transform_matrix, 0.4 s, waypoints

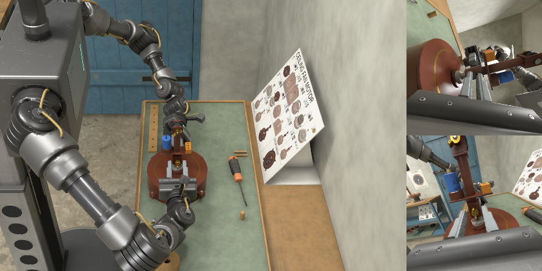R 405 -51 131, -2 100 1, 100 2 0, 34. L 405 11 131, 1 -100 0, -49 -1 87, 10. Base. Camera 405 -1148 1294, 5 73 -69, 100 -4 4
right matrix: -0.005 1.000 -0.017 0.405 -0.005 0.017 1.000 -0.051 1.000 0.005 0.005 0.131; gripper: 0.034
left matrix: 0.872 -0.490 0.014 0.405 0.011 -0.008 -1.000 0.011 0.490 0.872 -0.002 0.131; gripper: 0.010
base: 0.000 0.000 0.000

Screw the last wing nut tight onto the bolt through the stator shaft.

right matrix: -0.003 1.000 -0.017 0.405 -0.006 0.017 1.000 -0.050 1.000 0.003 0.006 0.131; gripper: 0.000
left matrix: 0.872 -0.490 0.013 0.405 0.010 -0.009 -1.000 0.011 0.490 0.872 -0.003 0.131; gripper: 0.000
